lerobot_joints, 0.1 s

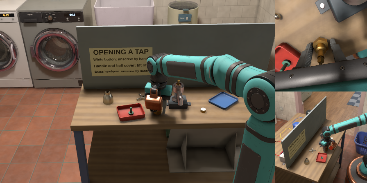R joints -4 -6 116 0 70 -135, 572 39 871, 0 0 -100, -65 -76 0, 43. Camera -412 582 1646, 78 -35 -52, -42 -91 -2
{"j1.pos": -4.4, "j2.pos": -6.5, "j3.pos": 115.9, "j4.pos": 0.0, "j5.pos": 70.3, "j6.pos": -134.7, "grip.pos": 39}

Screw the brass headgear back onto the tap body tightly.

{"j1.pos": -4.4, "j2.pos": -6.4, "j3.pos": 115.8, "j4.pos": 0.0, "j5.pos": 70.3, "j6.pos": -134.7, "grip.pos": 23}
